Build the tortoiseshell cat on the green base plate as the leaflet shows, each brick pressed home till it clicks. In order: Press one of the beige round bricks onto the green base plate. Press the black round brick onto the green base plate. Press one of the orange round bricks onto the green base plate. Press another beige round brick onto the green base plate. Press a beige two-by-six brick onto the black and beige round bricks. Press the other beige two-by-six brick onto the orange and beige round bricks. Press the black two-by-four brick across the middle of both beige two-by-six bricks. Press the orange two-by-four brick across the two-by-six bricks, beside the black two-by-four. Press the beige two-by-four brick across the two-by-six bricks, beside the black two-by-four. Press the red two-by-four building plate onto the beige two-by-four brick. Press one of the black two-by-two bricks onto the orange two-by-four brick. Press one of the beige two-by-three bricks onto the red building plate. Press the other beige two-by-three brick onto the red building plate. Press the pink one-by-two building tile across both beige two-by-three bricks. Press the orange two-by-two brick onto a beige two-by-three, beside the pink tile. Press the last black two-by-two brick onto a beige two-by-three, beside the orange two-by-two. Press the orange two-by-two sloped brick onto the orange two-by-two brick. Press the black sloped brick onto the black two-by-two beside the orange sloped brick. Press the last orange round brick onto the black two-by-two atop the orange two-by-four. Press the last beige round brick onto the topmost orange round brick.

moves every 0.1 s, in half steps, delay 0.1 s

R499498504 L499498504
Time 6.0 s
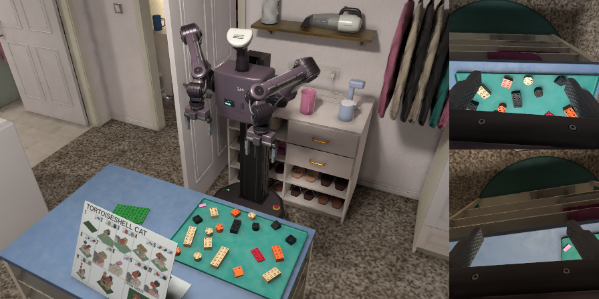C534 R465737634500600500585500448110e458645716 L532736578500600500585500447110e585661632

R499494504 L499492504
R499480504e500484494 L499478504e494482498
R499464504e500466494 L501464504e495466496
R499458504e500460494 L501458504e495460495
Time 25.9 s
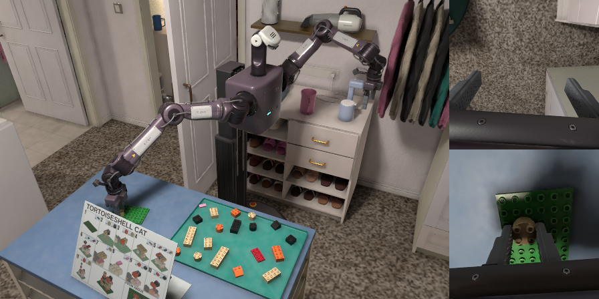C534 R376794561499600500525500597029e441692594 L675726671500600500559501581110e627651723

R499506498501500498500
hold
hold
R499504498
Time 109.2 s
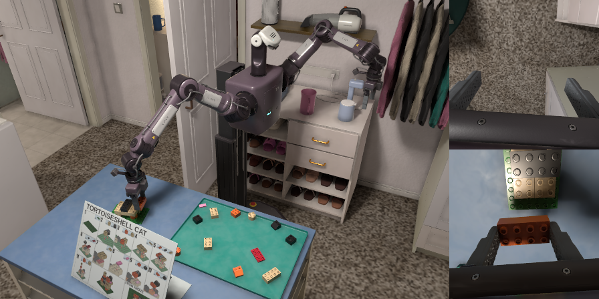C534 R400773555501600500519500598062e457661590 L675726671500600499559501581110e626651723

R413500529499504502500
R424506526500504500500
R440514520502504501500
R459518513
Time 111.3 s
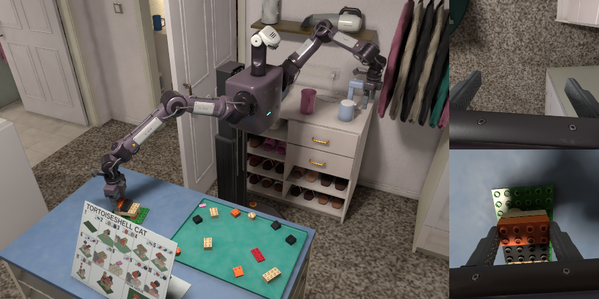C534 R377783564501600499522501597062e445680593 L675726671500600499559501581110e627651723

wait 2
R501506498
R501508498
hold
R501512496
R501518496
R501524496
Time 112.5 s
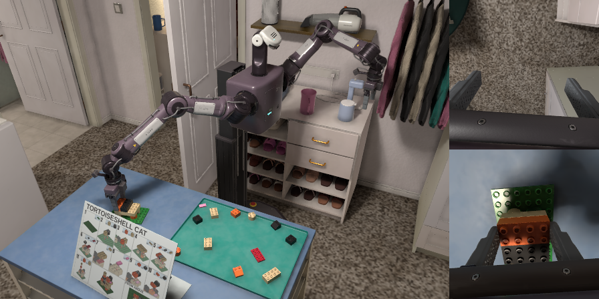C534 R377784565500600499522501597062e444682593 L675726671500600499559501581110e626651723

R503532497
R501520496
R501508496
R501506496
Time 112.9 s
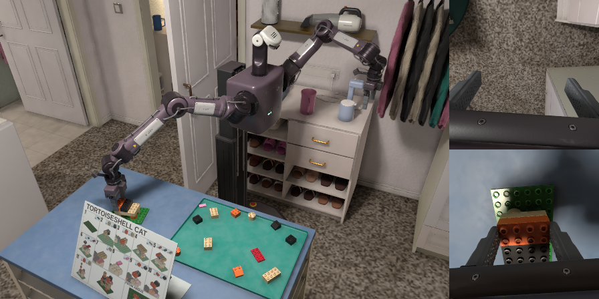C534 R377784565501600499522501597062e444681593 L675726671500600499559501581110e626651723

hold
hold
hold
R501504498500500500516
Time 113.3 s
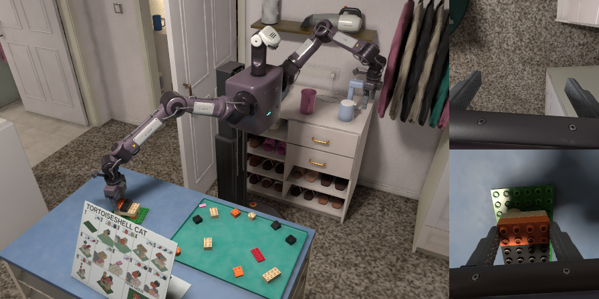C534 R377784565501600499522501597062e444680593 L675726671500600499559501581110e626651723

hold
hold
hold
hold
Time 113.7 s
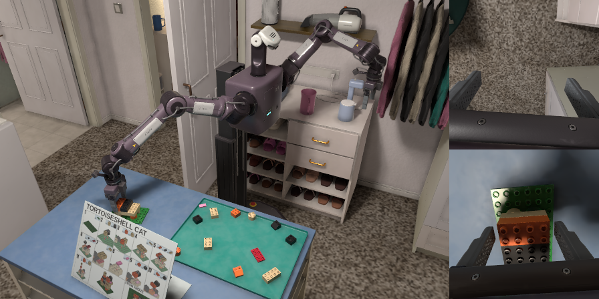C534 R377784565501600499522501597078e445680593 L675726671500600499559501581110e626651723

hold
R499502496
R499488496
R501474496
R513464491500502500500
R530462482500504500500
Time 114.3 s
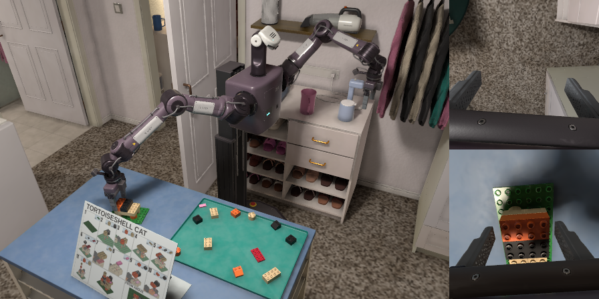C534 R377780564501600499523501597078e446676594 L675726671500600500559500581110e627651723

R551466467502506501500
R571472456502508499500
R584482447501510498500
R586488446500510500500
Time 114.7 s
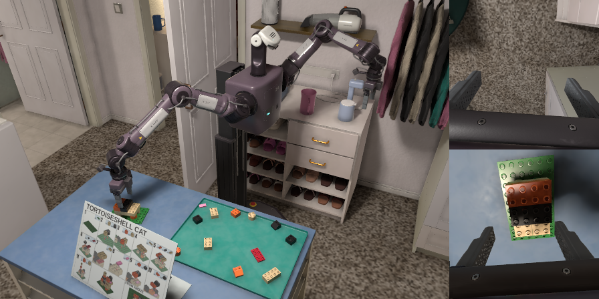C534 R390772557501600499528500596078e453665592 L675726671500600500559500581110e627651723

R588490446500512500500
R589490444501512498500
R589492444501512498500
R587492444500512500500
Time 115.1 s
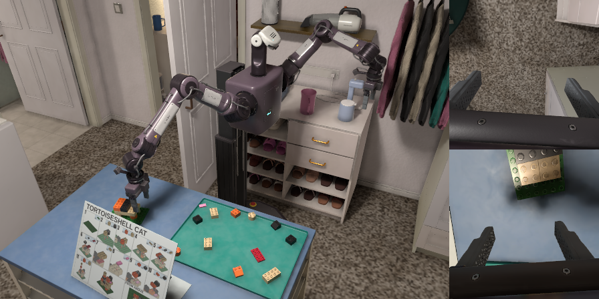C534 R408769547501600499535501594078e458660591 L675726671500600500559500581110e626651723

R587492444500512500500
R588492446500512500500
R588492446501514498500
R589492444502514499500
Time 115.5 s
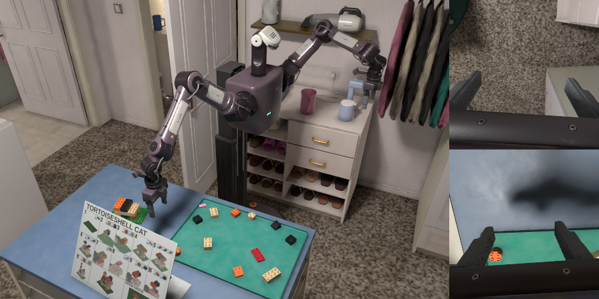C534 R428767535500600499544501590078e463656589 L675726671500600500559500581110e626651723

R589492444502514501500
R587492444500514500500
R589490444500512500500
R589490444500512500500
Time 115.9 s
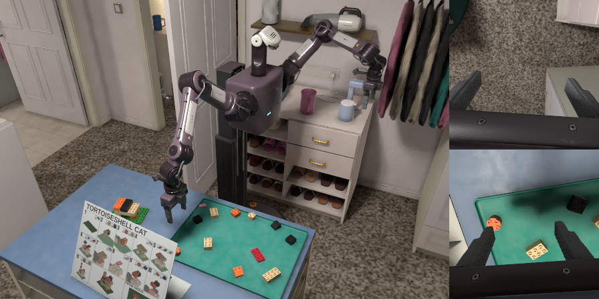C534 R448764523500600499554500584078e467655585 L675726671500600500559500581110e626651723

R587492444500514500500
R587492442500514500500
R589492442501512498500
R589490442500512500500
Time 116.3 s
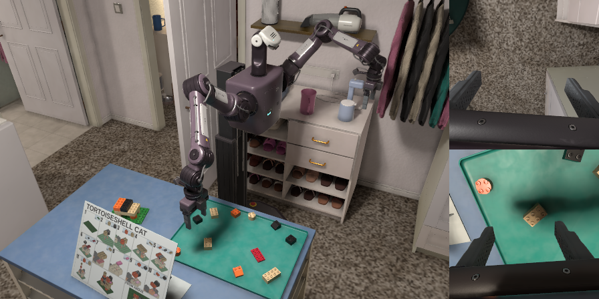C534 R470761510500600499563500577078e473658576 L675726671500600500559500581110e626651723

R589490442500514500500e530496482
R591492443500514500500e535496479
R592492441500512500500e537498479
R592490441501512498500e543500479
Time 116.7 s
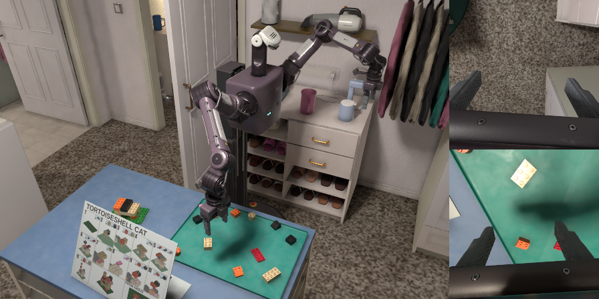C534 R490759499500600499571501570078e483662566 L675726671500600500559500581110e626651723

R592490441500512500500
R590490440500510500500
R590492440500510500500
R588494440500512500500
